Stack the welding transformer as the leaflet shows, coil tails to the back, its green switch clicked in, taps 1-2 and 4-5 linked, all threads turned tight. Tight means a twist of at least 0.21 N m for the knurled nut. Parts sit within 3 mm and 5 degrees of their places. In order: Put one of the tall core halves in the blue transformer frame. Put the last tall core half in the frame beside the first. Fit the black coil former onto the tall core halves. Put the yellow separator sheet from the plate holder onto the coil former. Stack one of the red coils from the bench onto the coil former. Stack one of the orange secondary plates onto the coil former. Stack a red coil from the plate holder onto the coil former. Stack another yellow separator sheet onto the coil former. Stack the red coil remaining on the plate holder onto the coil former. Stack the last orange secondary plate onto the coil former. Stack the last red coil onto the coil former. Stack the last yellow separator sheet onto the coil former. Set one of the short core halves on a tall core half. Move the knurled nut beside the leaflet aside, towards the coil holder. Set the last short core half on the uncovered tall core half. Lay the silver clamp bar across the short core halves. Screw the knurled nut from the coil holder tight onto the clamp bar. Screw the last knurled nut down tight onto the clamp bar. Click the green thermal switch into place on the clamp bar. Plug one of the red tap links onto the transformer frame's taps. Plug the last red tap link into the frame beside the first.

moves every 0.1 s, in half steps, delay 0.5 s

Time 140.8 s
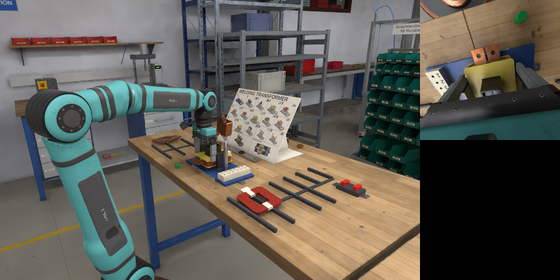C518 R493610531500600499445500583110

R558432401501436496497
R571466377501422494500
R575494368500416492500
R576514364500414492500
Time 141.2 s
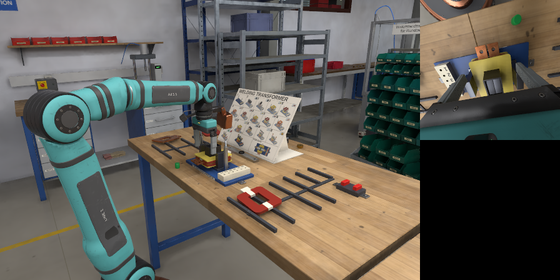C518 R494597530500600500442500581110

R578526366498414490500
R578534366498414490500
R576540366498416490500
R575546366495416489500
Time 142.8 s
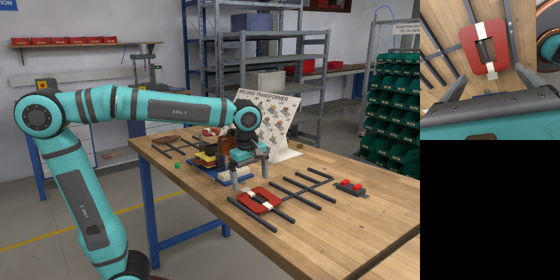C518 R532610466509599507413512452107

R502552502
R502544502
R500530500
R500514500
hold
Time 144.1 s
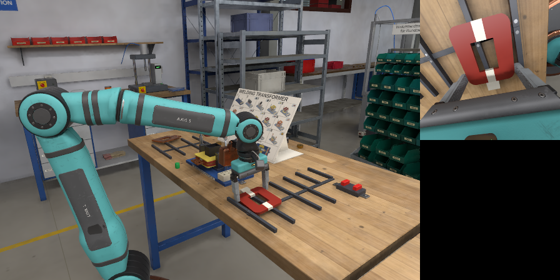C518 R533619467509600504412510453104

R498450498
R498468498500500500500
R500482498
hold
hold
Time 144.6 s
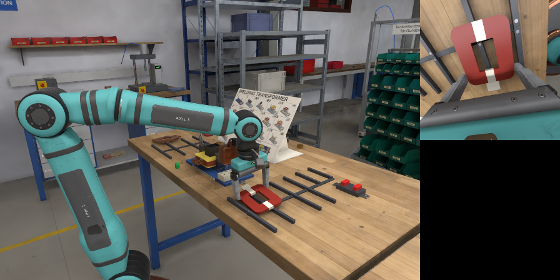C518 R533615467510599506413512453104

hold
R498508500
R498522500
R498536500
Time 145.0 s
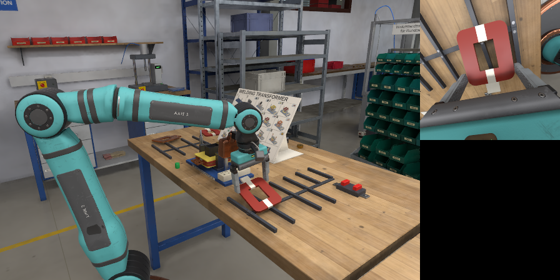C518 R533612467510599506413512453104

R500542498
R498534498
R498524498
R498510498
R498508498500502500510
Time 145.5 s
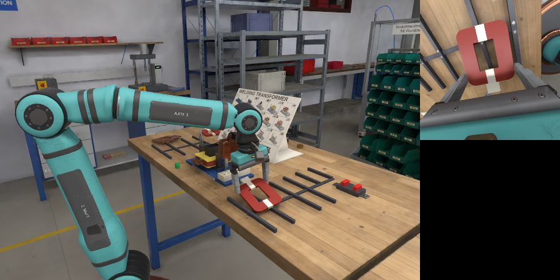C518 R533614467510599506413512452104

R498508498500502500504
hold
hold
hold
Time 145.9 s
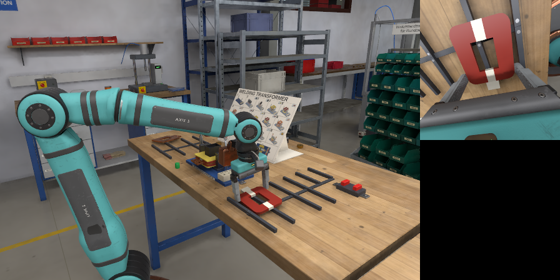C518 R533619467511599506413512452103

R498502498500500500460
R498502498500500500460
R498500498500500500490
R498500498502500500490
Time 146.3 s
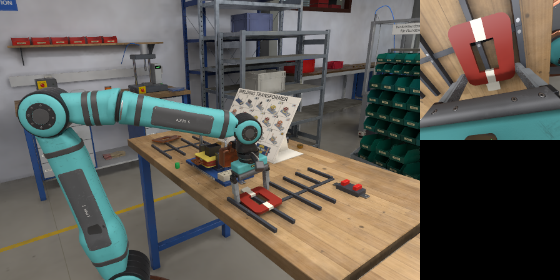C518 R534620467511599506413512453106

R498492498500500500490
R498474498
R498456498500500500500
R498444498
R498452498
R498470498
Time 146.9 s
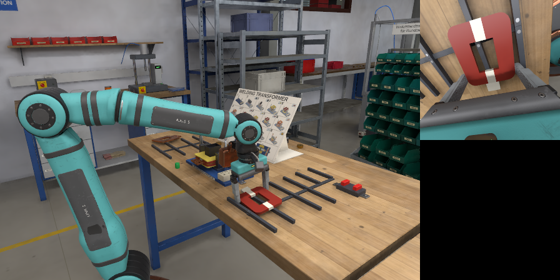C518 R533620467510599506413512453104

R500480498
hold
hold
R498496500
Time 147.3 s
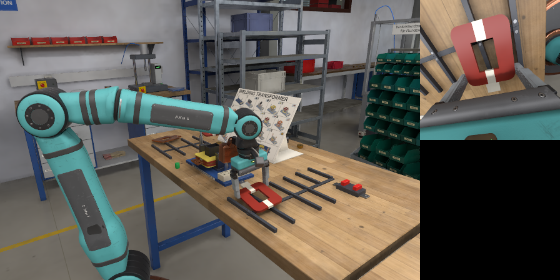C518 R533614467510599506413512453104

R498494500
R498482500
R497464505500504500500
R492438518500512500500
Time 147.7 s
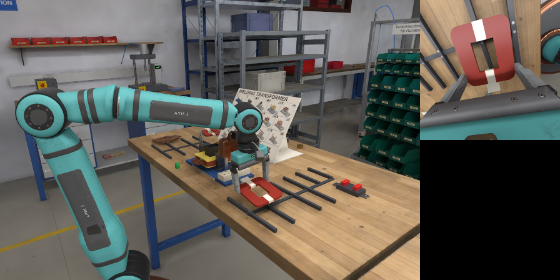C518 R533612467510599506413512453104

R486418538498522502500
R476408567499538506500
R468410593500552508500
R462420615500564510500
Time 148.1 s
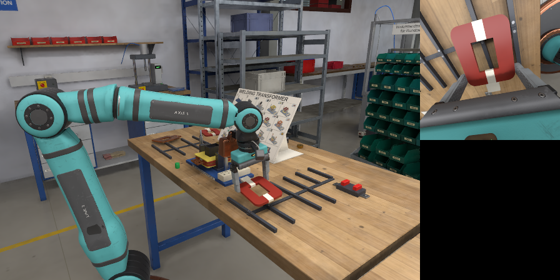C518 R533610467510599506412512453104

R459430626500570510500
R458442632498574511500
R455450635498574511500
R455458637496576511500
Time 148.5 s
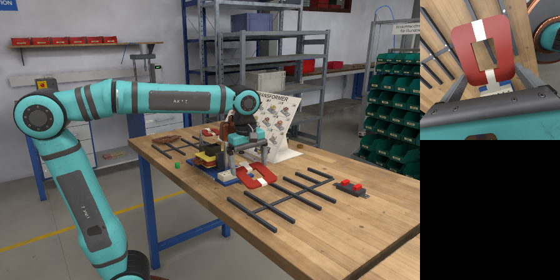C518 R530596477508600504405508472104

R453462638496578511500
R453470640494578510500
R452482640492578510500
R453504638492576508500
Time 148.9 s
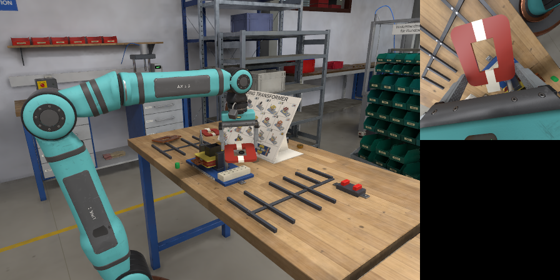C518 R523586499502600500401502514104

R457528629492572508500
R467556598493554506500
R477576563495534505500
R488572527497516503500
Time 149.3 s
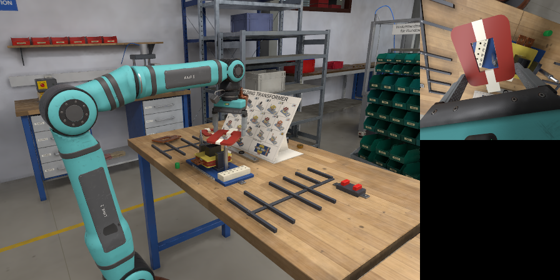C518 R516581522496600497418499557104

R494554510
R496528501
R498510498
hold
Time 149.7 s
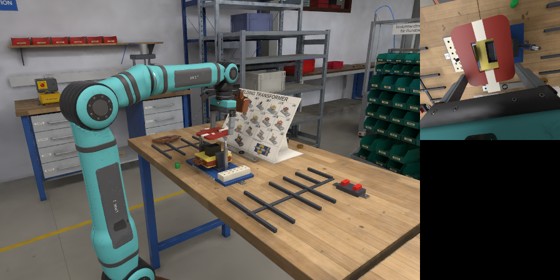C518 R510589540492600495442499581104

hold
R498496498500500502500
hold
hold
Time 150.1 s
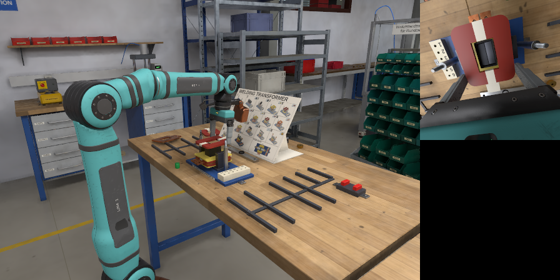C518 R509597542491599494444500583104

R500494498
R500496498
R500502498498502502500
R498506498
R498510498
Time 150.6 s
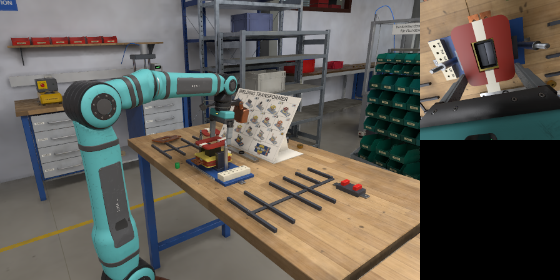C518 R509597541491599495444499583104

R498508498
R498508498
R498504498
hold
R500498498
hold
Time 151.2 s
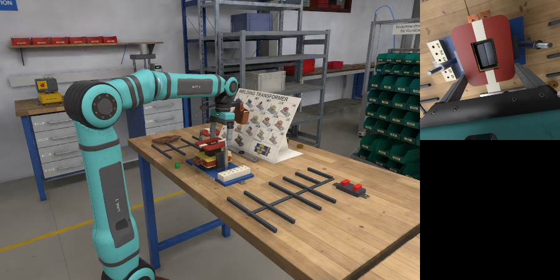C518 R509599541490599494445499584104

hold
R498508500
R498518500
R498532500
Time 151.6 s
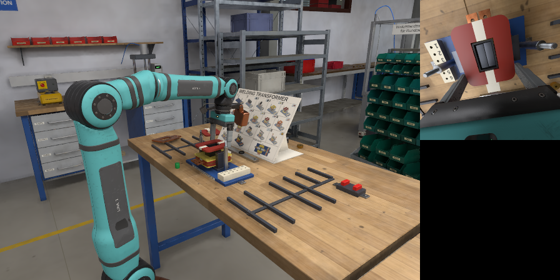C518 R509600541490599495445499584104

R498534498
R498530498
R498522498
hold
hold
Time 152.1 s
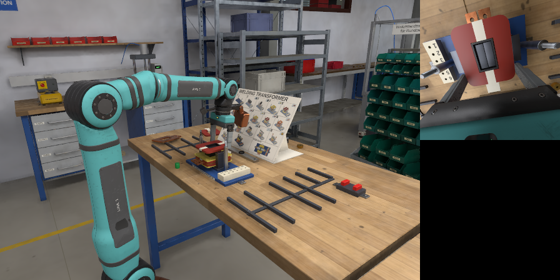C518 R509603542490599495445499584104

hold
R500498498500500500510
hold
hold
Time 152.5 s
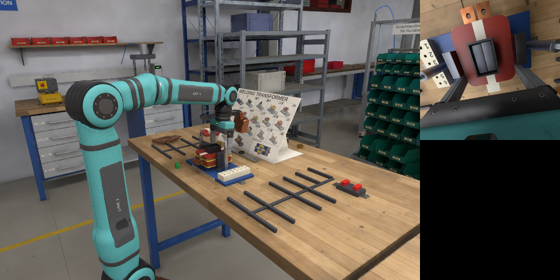C518 R509609542490599494445499584104

hold
R498496498
R498480498
R497458503
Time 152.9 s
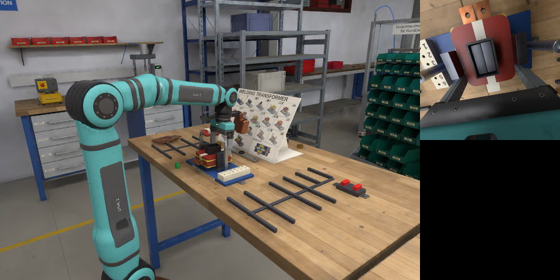C518 R509609542490599494445499584110

R484430520500498500500
R467418544500496498500
R444432578502492498500
R424458607501490496500
R411484625501490496500
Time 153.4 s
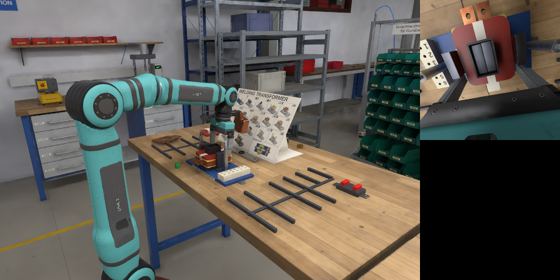C518 R509606542490599494445499584110

R405498632501488496500
R405504632501488496500
R405510632501488496500
R405512634501490496500
